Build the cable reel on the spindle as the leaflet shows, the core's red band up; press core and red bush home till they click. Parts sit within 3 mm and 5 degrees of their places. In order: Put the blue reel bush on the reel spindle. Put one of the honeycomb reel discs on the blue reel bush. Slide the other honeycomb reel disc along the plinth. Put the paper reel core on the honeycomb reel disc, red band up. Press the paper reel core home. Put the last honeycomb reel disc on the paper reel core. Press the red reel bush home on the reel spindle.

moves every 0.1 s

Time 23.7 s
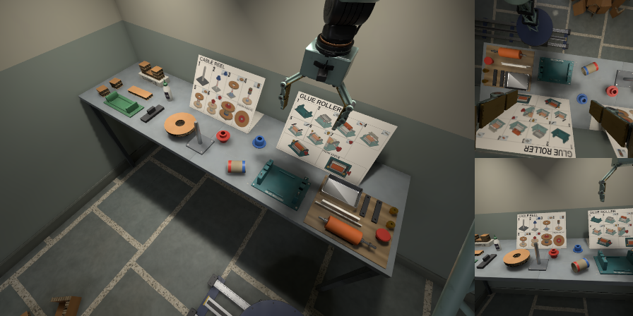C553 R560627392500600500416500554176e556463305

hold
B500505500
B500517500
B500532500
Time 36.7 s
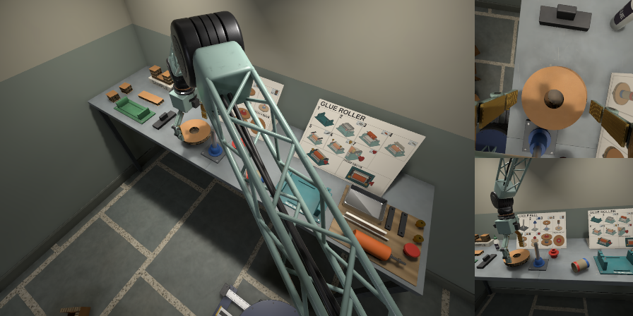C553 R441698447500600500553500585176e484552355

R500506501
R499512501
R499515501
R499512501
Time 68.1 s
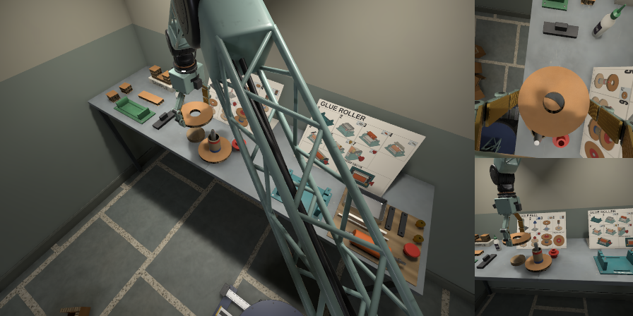C553 R449670442499600502554499584166e491529349

R533479465
R535487463
R535496463
R532503466
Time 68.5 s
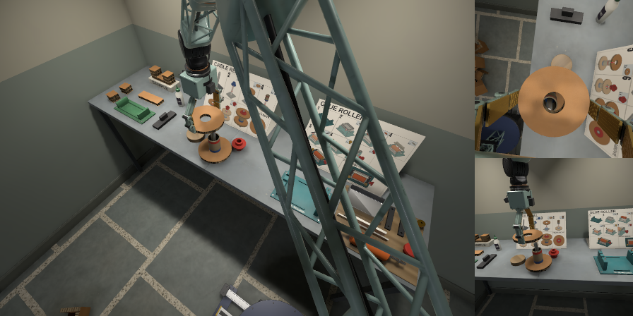C553 R464666427499600502554499584166e499509341

R524508475
R516509484
R507507493
hold
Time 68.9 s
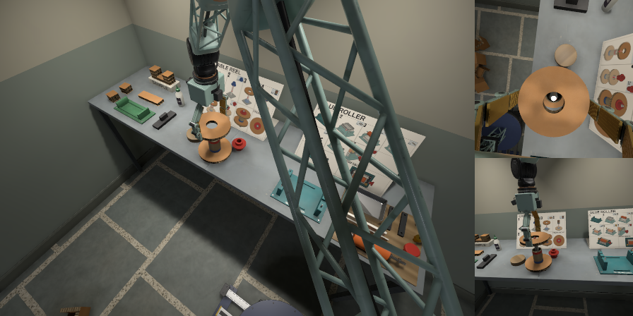C553 R469668421499600501554500584166e503505339

R500501500
hold
hold
hold
hold
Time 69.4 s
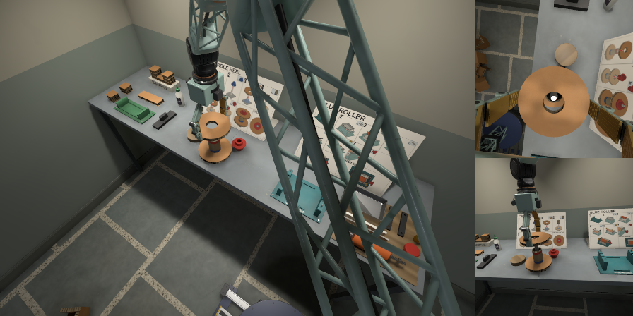C553 R469669421500600500554500584166e502506339

R500507500
R500516500
R500525500
R500529500
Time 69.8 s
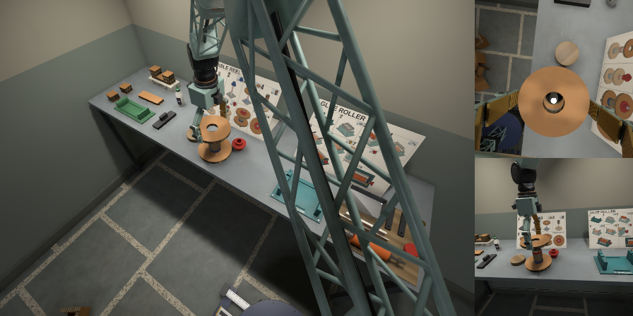C553 R469675421500600499554500584166e501510342

R500526500
R500521500
R501514499501500500500
R500511500
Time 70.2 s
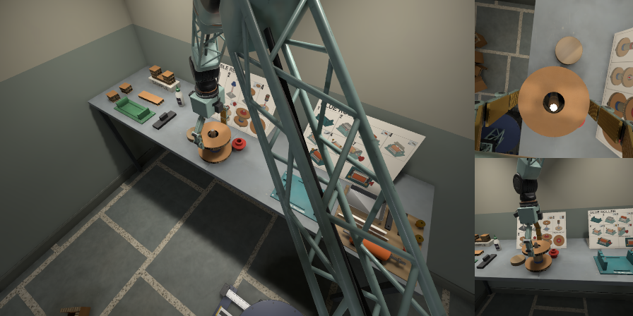C553 R470684421500600500554500584166e500515345

R500505500
R500501500
hold
hold
R500501500500500500509
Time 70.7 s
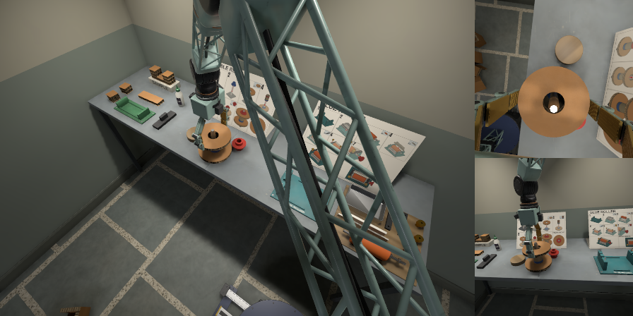C553 R470685421500600500554500584166e500516345

hold
hold
hold
hold
hold
